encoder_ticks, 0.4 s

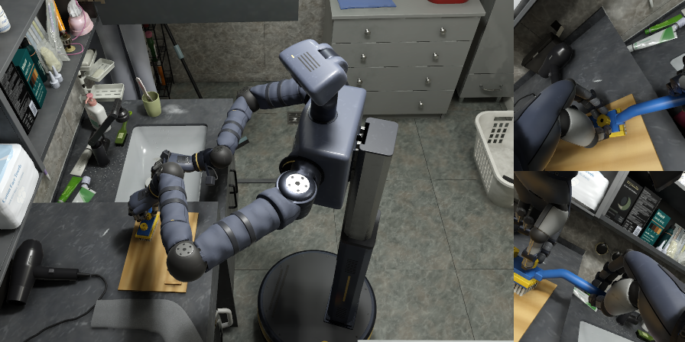R joints 62 9 -86 107 -12 -75 87, 536 145 1095, 57 32 -76, 75 18 64, 11, tips 15 34 125, 21 59 125, 5 59 125, -13 58 122, -28 56 110. L joints 99 59 -104 121 53 -80 91, 524 266 1089, 1 0 -100, -92 -40 -1, 17, tips 15 -29 125, 23 -61 126, 6 -62 126, -10 -40 66, -22 -39 59. Torso joints 799. Base. Camera -105 979 2323, 22 -60 -77, -95 -30 -3
2750,2155,1070,3267,1912,1193,3042,11,15,34,125,21,59,125,5,59,125,-13,58,122,-28,56,110,3177,2722,863,3425,2652,1134,3083,17,15,-29,125,23,-61,126,6,-62,126,-10,-40,66,-22,-39,59,799,0,0,2048

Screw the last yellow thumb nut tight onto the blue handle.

2751,2154,1070,3267,1913,1192,3041,0,16,53,119,20,45,120,4,55,123,-12,55,121,-28,56,110,3185,2804,858,3413,2721,1343,2735,0,17,-45,120,22,-54,123,6,-56,122,-10,-40,61,-20,-39,55,799,0,0,2048
